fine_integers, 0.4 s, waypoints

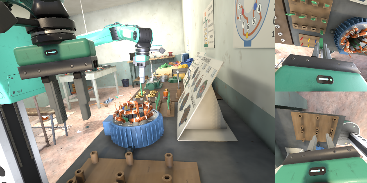R 568 -342 1033, 1 0 -100, -96 -26 -1, 32. L 583 185 991, -14 -1 -99, -1 -100 1, 14. Base. Camera 750 -570 1122, -25 94 -23, 97 22 -13
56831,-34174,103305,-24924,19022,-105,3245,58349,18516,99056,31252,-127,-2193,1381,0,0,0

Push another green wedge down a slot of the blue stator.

56857,-34247,103258,-24927,19023,-105,3245,55733,4743,105965,31240,-134,-2218,0,0,-1,1
